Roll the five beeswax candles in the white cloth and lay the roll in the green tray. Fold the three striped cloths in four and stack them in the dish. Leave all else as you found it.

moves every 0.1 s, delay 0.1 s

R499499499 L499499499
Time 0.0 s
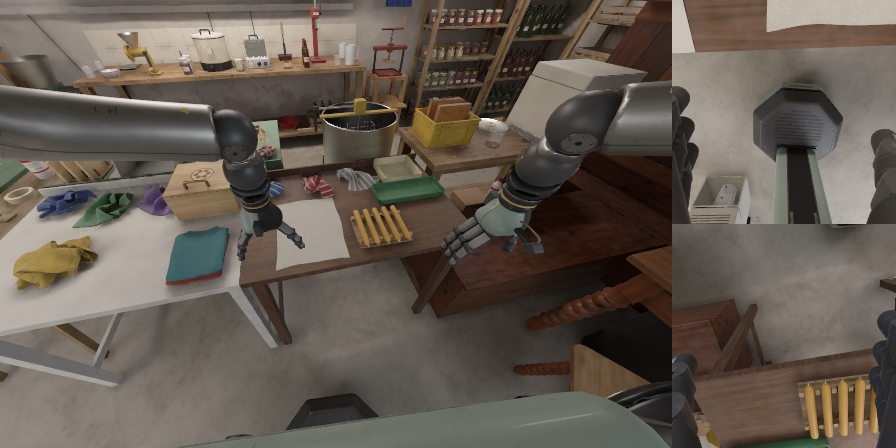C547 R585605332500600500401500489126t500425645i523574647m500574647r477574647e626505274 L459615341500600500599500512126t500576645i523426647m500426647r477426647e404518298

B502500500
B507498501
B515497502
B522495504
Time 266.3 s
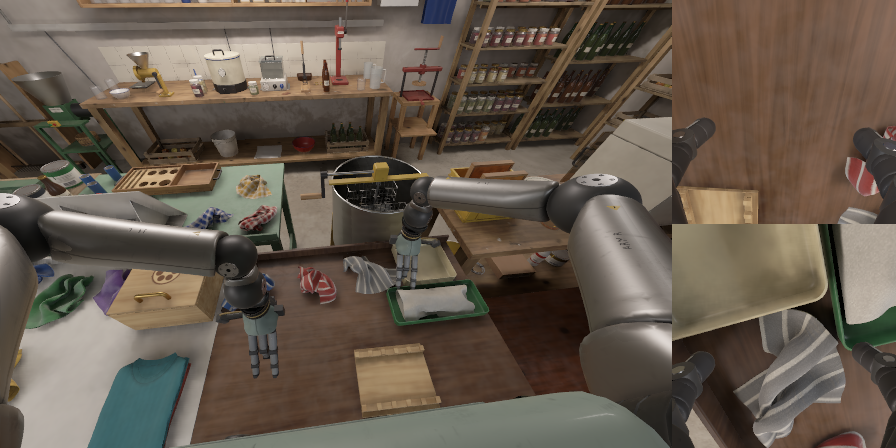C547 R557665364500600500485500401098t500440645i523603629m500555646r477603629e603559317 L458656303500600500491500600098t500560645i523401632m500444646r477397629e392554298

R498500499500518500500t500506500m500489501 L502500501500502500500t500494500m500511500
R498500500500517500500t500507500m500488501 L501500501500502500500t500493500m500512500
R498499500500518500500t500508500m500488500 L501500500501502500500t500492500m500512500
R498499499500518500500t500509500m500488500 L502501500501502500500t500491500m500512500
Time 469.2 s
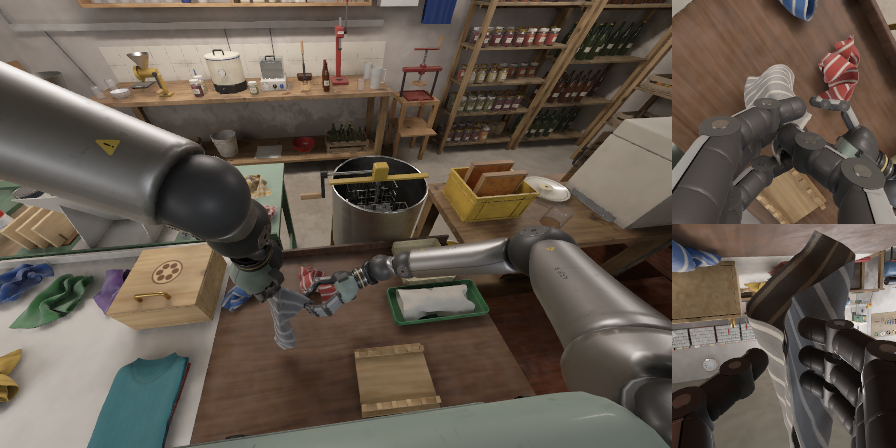C547 R482656323409524466535500406019t500480645i523518646m500517647r477517647e598584313 L465605311489597522555488583000t500504644i523506644m500491650r477504644e414492284

Rt500505500i500495500m500495500r500495500
Rt500505500i500495500m500495500r500495500
Rt500505500i500495500m500495500r500495500
Rt500505500i500495500m500495500r500495500
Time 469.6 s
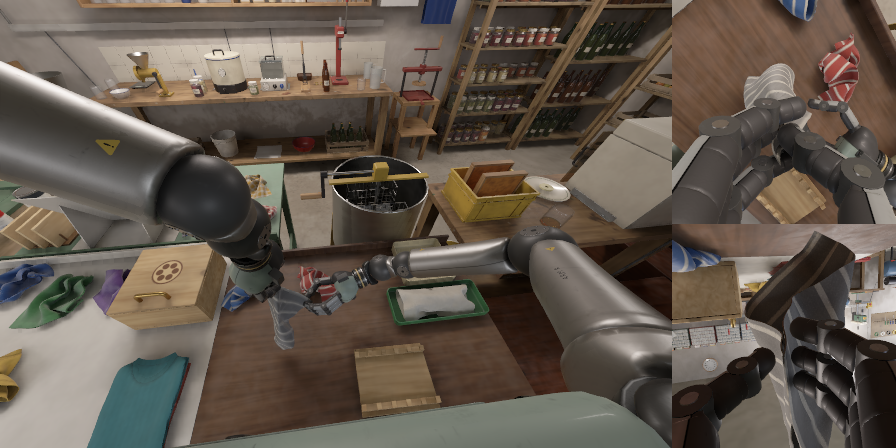C547 R482656323409524466535500406009t500486645i523512647m500512647r477512647e598584313 L465605311489597522555488583000t500504644i523506644m500491650r477504644e414492284

Rt500505500i500495500m500495500r500495500
Rt500505500i500495500m500495500r500494500
Rt500505500i500495500m500495500r500494500
Rt500505500i500495500m500494500r500494500
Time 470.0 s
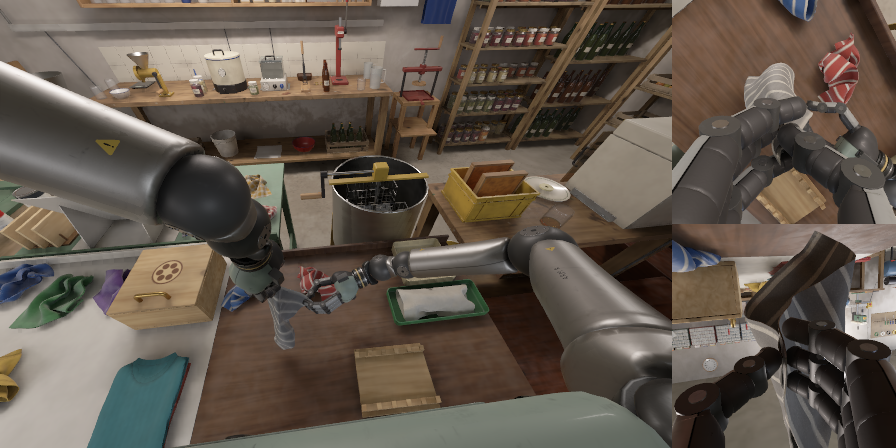C547 R482656323409524466535500406002t500489645i523507647m500508647r477506647e598584313 L465605311489597522555488583000t500504644i523506644m500491650r477504644e414492284

Rt500506500i500495500m500493499r500494500
Rt500505499i500495500m500494499
Rt500507497i500498499m500493497r500497498
Rt500512495i500496498m500490496r500495498
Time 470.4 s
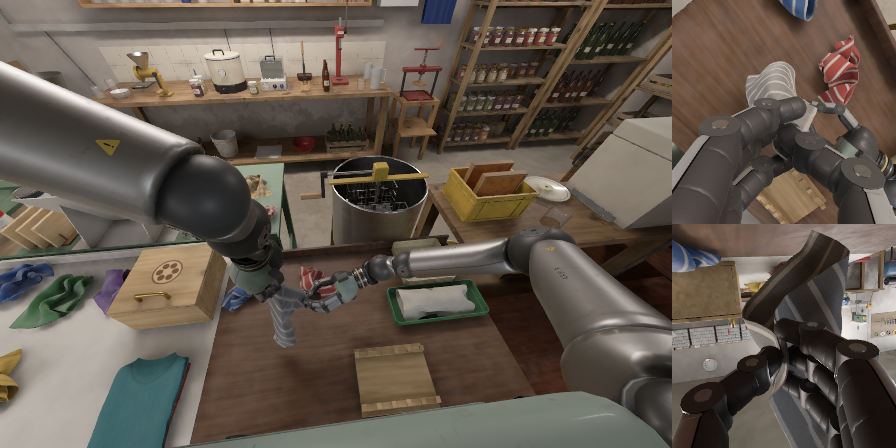C547 R482656323409524466535500406001t500490647i523502647m500508649r477501647e598584313 L465605311489597522555488583000t500504644i523506644m500491650r477504644e414492284

Rt500515493i500495497m500488495r500494497
hold
hold
hold
